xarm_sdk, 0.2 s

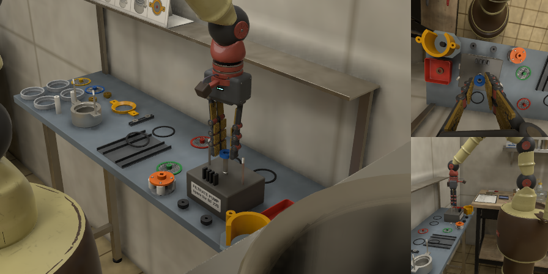R 501 -222 140, 0 0 -100, 16 99 0, 28. Camera -467 -687 748, 78 41 -48, 47 -88 0
arm.set_servo_cartesian([500.7, -222.4, 140.4, -179.9, -0.3, 170.7])
arm.set_gripper_position(179)

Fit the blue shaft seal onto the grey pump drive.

arm.set_servo_cartesian([500.8, -222.4, 135.1, -179.9, -0.3, 170.7])
arm.set_gripper_position(146)
